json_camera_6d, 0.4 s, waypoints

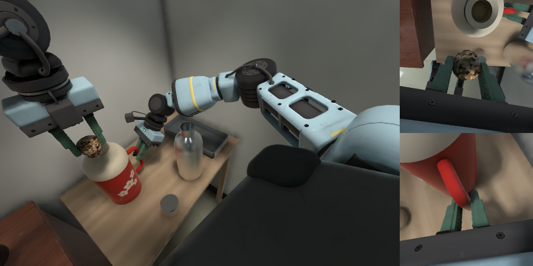R -229 82 580, -48 85 21, -68 -51 53, 14. L -233 22 325, -1 71 70, 70 -50 51, 38. Base. Camera 567, 0 -72 -70
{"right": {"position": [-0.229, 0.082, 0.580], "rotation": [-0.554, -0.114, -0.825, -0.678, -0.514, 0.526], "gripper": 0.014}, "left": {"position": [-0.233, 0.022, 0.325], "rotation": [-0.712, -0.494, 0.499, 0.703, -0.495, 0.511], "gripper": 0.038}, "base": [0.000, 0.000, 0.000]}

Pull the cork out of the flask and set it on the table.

{"right": {"position": [-0.229, 0.082, 0.580], "rotation": [-0.554, -0.113, -0.825, -0.676, -0.516, 0.525], "gripper": 0.000}, "left": {"position": [-0.184, 0.104, 0.322], "rotation": [-0.877, -0.333, 0.348, 0.481, -0.608, 0.632], "gripper": 0.029}, "base": [0.000, 0.000, 0.000]}
